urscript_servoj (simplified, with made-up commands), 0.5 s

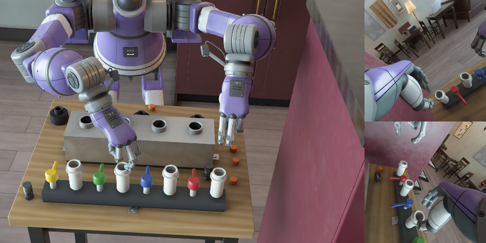R joints 124 18 -65 62 76 -75 1, 685 -24 970, 0 0 -100, 76 65 0, 39, tips 15 20 124, 24 75 125, 6 75 125, -10 40 65. L joints 139 36 -76 64 79 -80 18, 690 220 1048, -1 0 -100, -99 16 1, 39, tips 15 -21 124, 24 -74 125, 6 -75 125, -10 -40 65. Torso joints 289. Base. Camera 1559 -3 1789, -77 11 -63, 9 99 5
right: servoj([2.1710, 0.3056, -1.1263, 1.0804, 1.3288, -1.3088, 0.0253])
right: rq_move(151)
right: set_thumb([0.015, 0.020, 0.124])
right: set_index([0.024, 0.075, 0.125])
right: set_middle([0.006, 0.075, 0.125])
right: set_ring([-0.010, 0.040, 0.065])
left: servoj([2.4186, 0.6361, -1.3282, 1.1212, 1.3775, -1.3914, 0.3206])
left: rq_move(152)
left: set_thumb([0.015, -0.021, 0.124])
left: set_index([0.024, -0.074, 0.125])
left: set_middle([0.006, -0.075, 0.125])
left: set_ring([-0.010, -0.040, 0.065])
set_torso([0.289])
set_base([0.000, 0.000, 0.0000])

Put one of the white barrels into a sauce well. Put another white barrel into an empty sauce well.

right: rq_move(133)
right: set_thumb([0.015, 0.016, 0.124])
right: set_index([0.023, 0.077, 0.125])
right: set_middle([0.006, 0.078, 0.125])
right: set_ring([-0.010, 0.040, 0.066])
left: servoj([2.2655, 0.6371, -1.3315, 1.1370, 1.3150, -1.2445, 0.3097])
left: rq_move(135)
left: set_thumb([0.015, -0.017, 0.124])
left: set_index([0.023, -0.077, 0.125])
left: set_middle([0.006, -0.078, 0.125])
left: set_ring([-0.010, -0.040, 0.066])
set_base([0.000, 0.000, -0.0001])
